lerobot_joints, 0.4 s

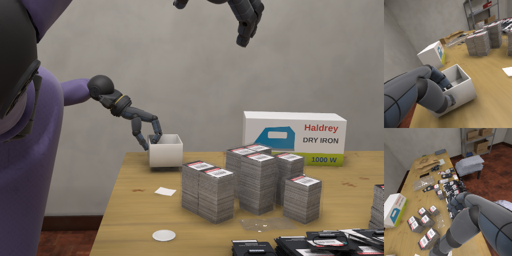R joints 90 120 -20 127 114 -90 114, 347 -435 362, 56 52 -65, 32 -85 -41, 83, tips 17 -11 104, 26 92 107, 7 92 107. L joints 86 24 -72 94 61 -52 36, 611 -23 61, -5 -33 -94, -79 59 -16, 0, tips 17 -31 105, 26 -44 106, 7 -44 106. Torso joints 160. Camera -75 -767 326, 74 64 -21, 66 -75 1
{"right_j1.pos": 89.8, "right_j2.pos": 119.8, "right_j3.pos": -20.1, "right_j4.pos": 127.3, "right_j5.pos": 114.3, "right_j6.pos": -90.2, "right_j7.pos": 114.2, "right_grip.pos": 100, "right_thumb_x.pos": 16.7, "right_thumb_y.pos": -10.8, "right_thumb_z.pos": 104.2, "right_index_x.pos": 26.3, "right_index_y.pos": 91.7, "right_index_z.pos": 106.6, "right_middle_x.pos": 7.2, "right_middle_y.pos": 91.7, "right_middle_z.pos": 106.6, "left_j1.pos": 85.5, "left_j2.pos": 23.7, "left_j3.pos": -71.6, "left_j4.pos": 94.0, "left_j5.pos": 61.5, "left_j6.pos": -52.3, "left_j7.pos": 36.4, "left_grip.pos": 0, "left_thumb_x.pos": 16.8, "left_thumb_y.pos": -30.5, "left_thumb_z.pos": 105.0, "left_index_x.pos": 26.3, "left_index_y.pos": -44.3, "left_index_z.pos": 106.3, "left_middle_x.pos": 7.2, "left_middle_y.pos": -44.3, "left_middle_z.pos": 106.3, "t1.pos": 160.1}

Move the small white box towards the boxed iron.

{"right_j1.pos": 89.7, "right_j2.pos": 119.7, "right_j3.pos": -20.1, "right_j4.pos": 127.3, "right_j5.pos": 114.3, "right_j6.pos": -90.2, "right_j7.pos": 114.2, "right_grip.pos": 100, "right_thumb_x.pos": 16.7, "right_thumb_y.pos": -10.8, "right_thumb_z.pos": 104.2, "right_index_x.pos": 26.3, "right_index_y.pos": 91.7, "right_index_z.pos": 106.6, "right_middle_x.pos": 7.2, "right_middle_y.pos": 91.7, "right_middle_z.pos": 106.6, "left_j1.pos": 83.7, "left_j2.pos": 23.5, "left_j3.pos": -72.1, "left_j4.pos": 93.1, "left_j5.pos": 60.2, "left_j6.pos": -50.7, "left_j7.pos": 35.7, "left_grip.pos": 0, "left_thumb_x.pos": 16.8, "left_thumb_y.pos": -31.5, "left_thumb_z.pos": 104.5, "left_index_x.pos": 26.3, "left_index_y.pos": -43.8, "left_index_z.pos": 105.8, "left_middle_x.pos": 7.2, "left_middle_y.pos": -44.3, "left_middle_z.pos": 105.8, "t1.pos": 160.1}
